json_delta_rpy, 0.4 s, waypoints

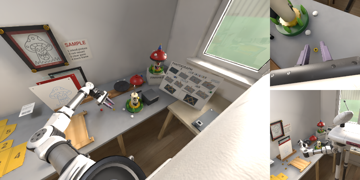R 726 -117 828, -50 -49 -72, -70 72 0, 30. Base. Head -31 43. Camera 241 -43 1415, 63 -38 -68, -52 -85 0

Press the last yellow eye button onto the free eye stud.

{"arm": {"position": {"x": 4.6, "y": -2.9, "z": -1.8}, "rotation": {"roll": -0.5, "pitch": 0.4, "yaw": 0.0}}, "base": {"forward": 0.1, "left": 0.0, "turn_left": 0.0}, "head": {"pan": 0.1, "tilt": 0.0}}
